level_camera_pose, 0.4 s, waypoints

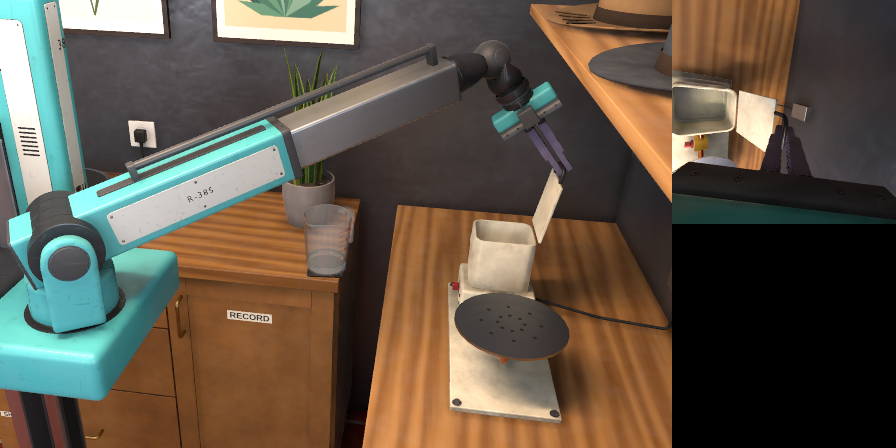R 477 486 1253, 63 77 -9, 77 -63 -11, 8. Camera 848, 1 45 89, 100 -3 0
R619622563563577491577437489008

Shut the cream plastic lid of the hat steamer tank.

R619621563565576491575435490006
